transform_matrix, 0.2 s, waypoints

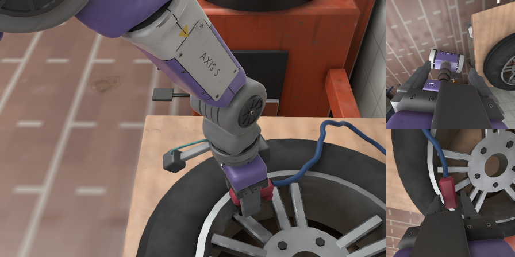R 397 -470 179, 12 -10 -99, -66 -75 0, 47. L 429 -2 454, 0 0 -100, 0 -100 0, 94. Camera 30 -586 735, 60 33 -73, 46 -89 -3
right matrix: 0.742 -0.660 0.116 0.397 -0.652 -0.751 -0.103 -0.470 0.155 0.000 -0.988 0.179; gripper: 0.047
left matrix: 1.000 0.001 0.000 0.429 0.001 -1.000 0.000 -0.002 0.000 0.000 -1.000 0.454; gripper: 0.094

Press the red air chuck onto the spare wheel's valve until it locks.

right matrix: 0.742 -0.661 0.114 0.396 -0.653 -0.751 -0.101 -0.469 0.152 0.001 -0.988 0.190; gripper: 0.052
left matrix: 1.000 0.001 0.000 0.430 0.001 -1.000 0.000 -0.002 0.000 0.000 -1.000 0.453
